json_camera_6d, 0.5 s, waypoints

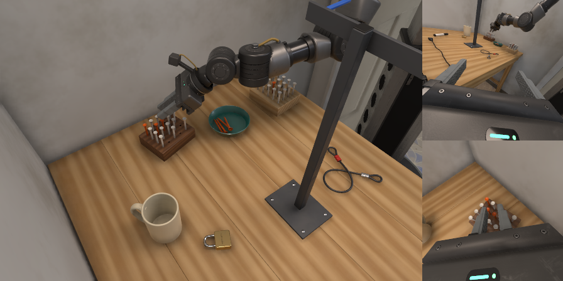R -131 -81 841, -75 47 46, -9 -77 64, 22. L 732 90 640, -94 -17 28, 31 -74 59, 110. Camera 683, -3 -66 -75
{"right": {"position": [-0.131, -0.081, 0.841], "rotation": [-0.656, -0.435, -0.617, -0.092, -0.765, 0.637], "gripper": 0.022}, "left": {"position": [0.732, 0.090, 0.640], "rotation": [-0.109, -0.648, -0.754, 0.313, -0.742, 0.592], "gripper": 0.110}}

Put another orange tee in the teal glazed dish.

{"right": {"position": [-0.137, -0.080, 0.841], "rotation": [-0.665, -0.471, -0.580, -0.052, -0.745, 0.665], "gripper": 0.022}, "left": {"position": [0.732, 0.089, 0.640], "rotation": [-0.108, -0.648, -0.754, 0.313, -0.742, 0.593], "gripper": 0.110}}
